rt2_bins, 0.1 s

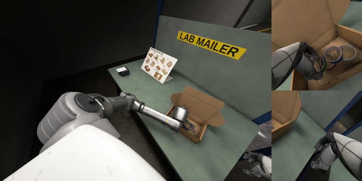R 534 -318 976, 6 0 -100, 100 -6 6, 50, tips 13 18 134, 25 84 136, 7 84 135, -11 84 131. L 595 35 893, 0 0 -100, -100 0 0, 59, tips 12 -13 134, 25 -88 135, 7 -89 136, -11 -82 132. Base. Camera 114 53 1566, 51 48 -72, 69 -73 0

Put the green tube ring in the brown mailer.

0 141 137 128 128 123 129 131 128 128 128 128 128 128 128 128 128 128 128 128 128 128 131 128 128 128 102 128 130 128 128 126 128 128 125 128 128 126 128 128 128 128
